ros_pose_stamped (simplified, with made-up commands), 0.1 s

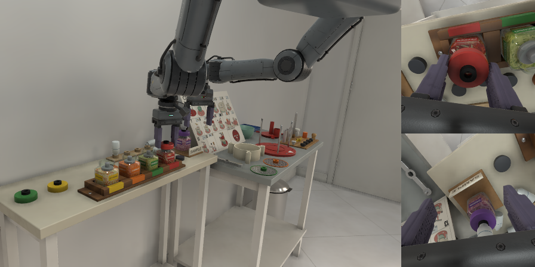R 575 -75 963, 0 0 -100, 0 100 0, 94. L 504 99 913, 1 0 -100, -4 100 0, 53. Base. Camera -434 572 1220, 81 -53 -24, -53 -84 7
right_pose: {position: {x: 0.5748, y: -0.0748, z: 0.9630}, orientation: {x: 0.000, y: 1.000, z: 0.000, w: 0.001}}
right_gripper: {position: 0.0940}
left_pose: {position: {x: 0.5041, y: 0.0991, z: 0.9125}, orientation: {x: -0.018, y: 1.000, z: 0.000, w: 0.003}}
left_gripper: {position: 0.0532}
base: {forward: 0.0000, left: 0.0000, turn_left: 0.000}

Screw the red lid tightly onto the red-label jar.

right_pose: {position: {x: 0.5742, y: -0.0749, z: 0.9626}, orientation: {x: 0.000, y: 1.000, z: 0.000, w: 0.000}}
left_pose: {position: {x: 0.5033, y: 0.0985, z: 0.9115}, orientation: {x: 0.203, y: 0.979, z: 0.003, w: 0.000}}
left_gripper: {position: 0.0435}
base: {forward: -0.0001, left: 0.0001, turn_left: 0.000}
